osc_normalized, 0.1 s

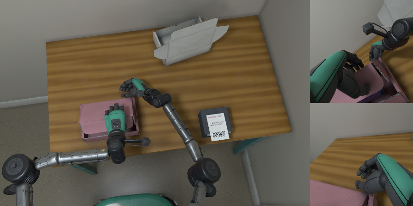R 659 -54 853, -4 77 -64, 100 4 -2, 11, tips 14 33 125, 21 59 125, 4 60 125, -13 60 122, -28 62 110. L 509 -50 956, 31 0 -95, -95 -4 -31, 47, tips 14 -15 124, 21 -76 125, 4 -77 125, -12 -75 122, -27 -76 110. Base. Camera 179 -152 2111, 31 -3 -95, -10 -99 0

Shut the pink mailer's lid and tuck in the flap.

[0.000, 0.000, 0.000, 0.000, 0.000, 0.000, 0.78, 0.000, 0.000, 0.000, 0.000, 0.000, 0.000, 0.000, 0.000, 0.000, 0.000, 0.000, 0.000, 0.000, 0.000, 0.000, 0.000, 0.000, 0.000, 0.000, 0.000, 0.000, 0.11, 0.000, 0.000, 0.000, 0.000, 0.000, 0.000, 0.000, 0.000, 0.000, 0.000, 0.000, 0.000, 0.000, 0.000, 0.000, 0.000, 0.000, 0.000]
